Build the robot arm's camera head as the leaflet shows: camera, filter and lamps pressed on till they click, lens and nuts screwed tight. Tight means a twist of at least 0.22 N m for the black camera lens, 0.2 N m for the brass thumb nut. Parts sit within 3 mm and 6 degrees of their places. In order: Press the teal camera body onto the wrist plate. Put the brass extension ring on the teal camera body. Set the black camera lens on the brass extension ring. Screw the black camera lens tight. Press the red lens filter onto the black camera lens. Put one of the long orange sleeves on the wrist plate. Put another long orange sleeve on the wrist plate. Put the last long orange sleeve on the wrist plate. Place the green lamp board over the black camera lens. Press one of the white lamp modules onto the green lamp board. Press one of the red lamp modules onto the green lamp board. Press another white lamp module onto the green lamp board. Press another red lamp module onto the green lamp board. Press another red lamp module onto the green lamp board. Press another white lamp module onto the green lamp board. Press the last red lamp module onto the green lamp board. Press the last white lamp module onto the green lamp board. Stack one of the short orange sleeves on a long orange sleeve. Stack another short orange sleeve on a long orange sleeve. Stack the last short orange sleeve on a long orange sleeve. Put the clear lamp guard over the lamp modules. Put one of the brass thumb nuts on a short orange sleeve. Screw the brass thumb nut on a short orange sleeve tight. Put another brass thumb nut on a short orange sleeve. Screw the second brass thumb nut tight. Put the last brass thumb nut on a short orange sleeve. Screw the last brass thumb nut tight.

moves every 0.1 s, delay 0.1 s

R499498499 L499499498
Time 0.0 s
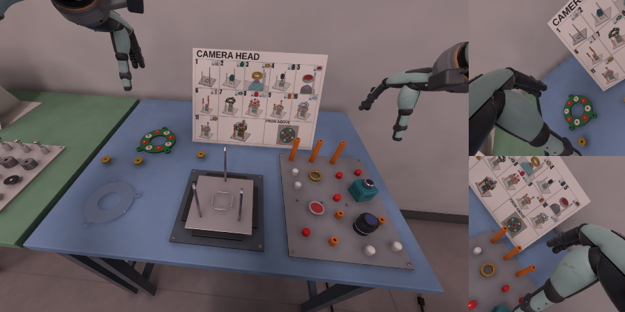C546 R572557330500600500486500599081t513490603i518589604m503590605e628528256 L453544343500600500514500401081t513510603i518411604m503410605e401530279 E493535

R499494498 L499494498e500492497
R500486497501500500500e500493501 L500485497501500500500e500476491
R500478496e501489503 L500477496e501466487
R500475496e500487506 L499474496e503465488
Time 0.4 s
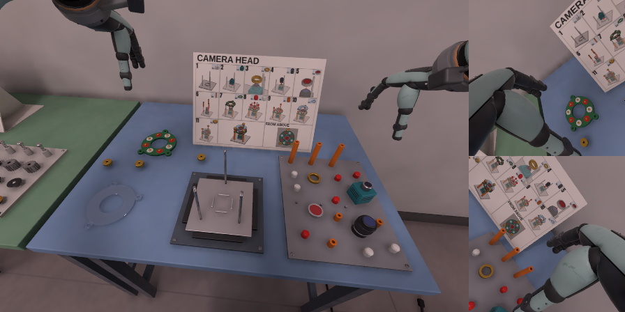C545 R572557331500600500486500599081t513490603i518589604m503590605e628530257 L453543344500600500514501401081t513510603i518411604m503410605e401528278 E493535

R500476498e500486507 L499475498e504468490
R499482501e499487507 L499483500e504474493
R499490502e499492506 L499492502e503483496
R498498502499500500500 L498499503e502493499
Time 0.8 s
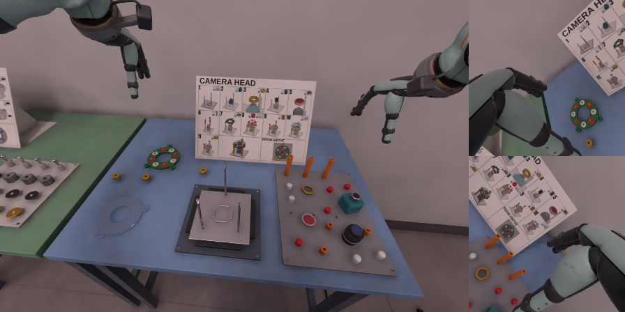C542 R571559338499600500486499599081t513490603i518589604m503590605e627535265 L452545350500600501514501401081t513510603i518411604m503410605e401525280 E493535

L498501501499500500500e501501501
L499499499e501501501
hold
hold
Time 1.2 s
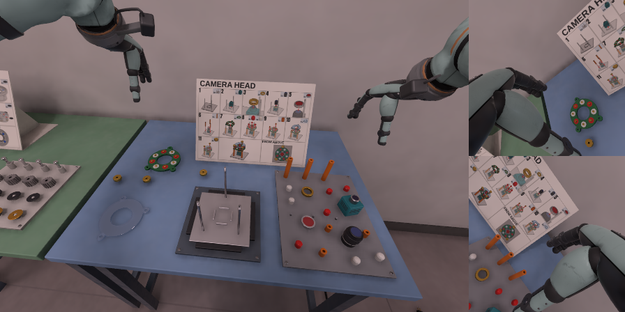C542 R571560338499600499486501599081t513490603i518589604m503590605e627535266 L452547351500600499514499401081t513510603i518411604m503410605e402524279 E493535

B500502496
B501510483
B503520466
B504528452
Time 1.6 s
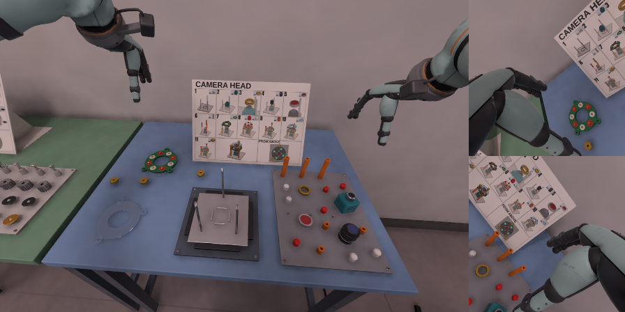C542 R570561339499600499486500599081t513490603i518589604m503590605e626535268 L451546351499600500514500401081t513510603i518411604m503410605e400524278 E493535

B504532446
B504531448
B503524459
B501514476
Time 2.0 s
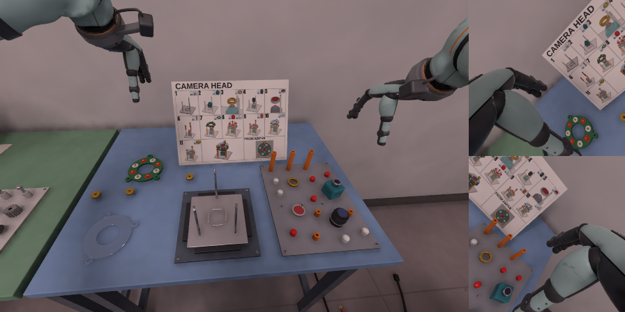C542 R571560339500600500486500599081t513490603i518589604m503590605e629535269 L452547351500600500514500401081t513510603i518411604m503410605e403524278 E493535

hold
hold
hold
hold
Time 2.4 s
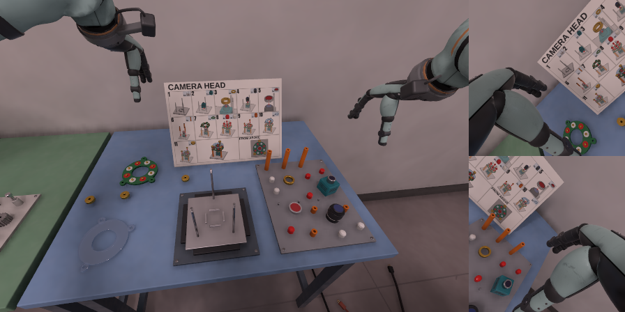C542 R571560338499600499486500599081t513490603i518589604m503590605e627535266 L452547351499600500514500401081t513510603i518411604m503410605e401523279 E493535

hold
hold
hold
hold
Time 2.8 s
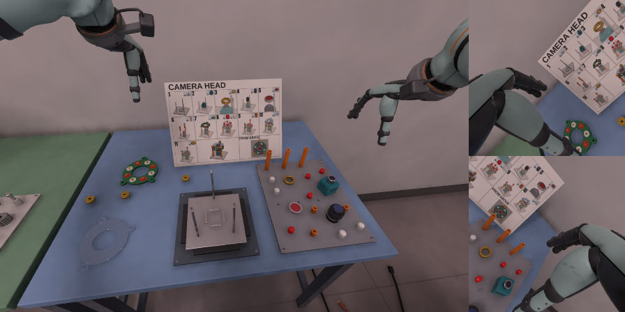C542 R571560338500600500486500599081t513490603i518589604m503590605e628535266 L452547351500600500514500401081t513510603i518411604m503410605e402524279 E493535

hold
hold
R499497501502499500500
R498496504505498499500
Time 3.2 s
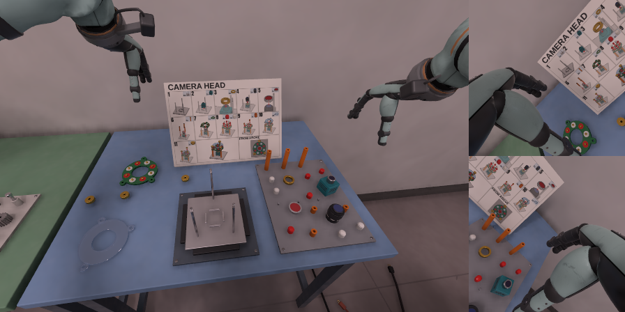C542 R571560339499600500486500599081t513490603i518589604m503590605e627535266 L452547351499600500514500401081t513510603i518411604m503410605e402524279 E493535

R497494507507497498500
R496492511510496498500
R496489515514494497500e499500502
R495486517518492496500e499498500
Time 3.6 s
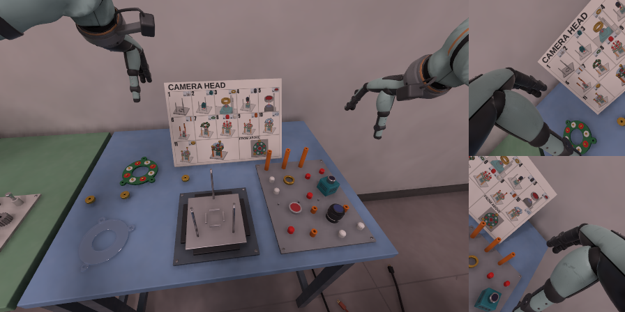C542 R570558344502599513480488597081t513490603i518589604m503590605e627536267 L452547351500600500514500401081t513510603i518411604m503410605e402524279 E493535

R493482519521490494500e500501501
R491478519524488492500e499501502
R488474518526486490500e500501501
R484471516529483487500e500501501
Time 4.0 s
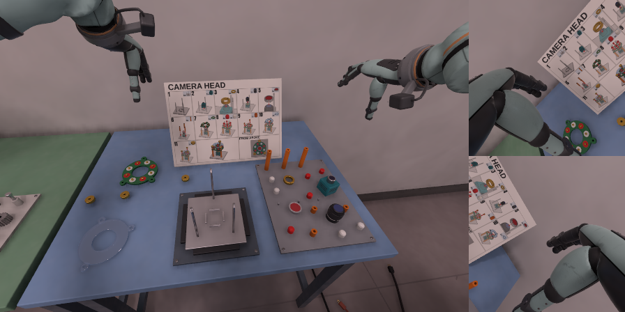C542 R567550354507589544462461584081t513490603i518589604m503590605e627535266 L452547351500600500514500401081t513510603i518411604m503410605e402523279 E493535

R480469512532480484500e500500500
R476468506534478481500e500500500
R472469498535476478500e501503500
R467474490536474474500e501503500
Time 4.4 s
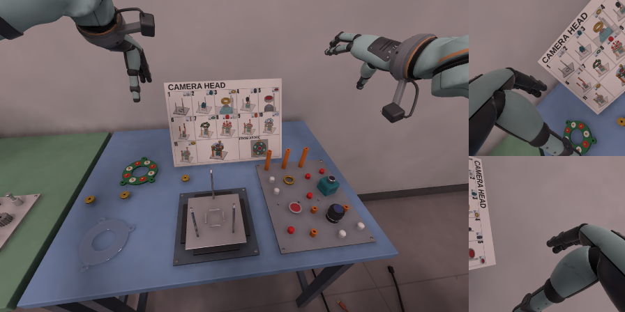C542 R558536359505556582429444543081t513490603i518589604m503590605e627535266 L452547351500600500514500401081t513510603i518411604m503410605e402524279 E493535

R463480482537473471500e501502500
R461490473537471468500e500501500
R461502465536469464500
R463515460537468461500
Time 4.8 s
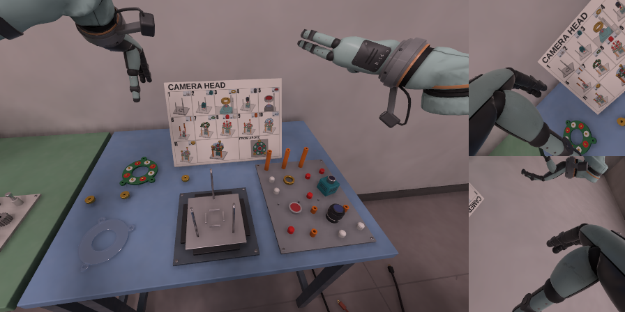C542 R541528351480507598404476482081t513490603i518589604m503590605e628535265 L452547351500600500514500401081t513510603i518411604m503410605e402523279 E493535

R468524460540469458500
R474531463544470455500
R480536466550469455500
R486540471553468456500
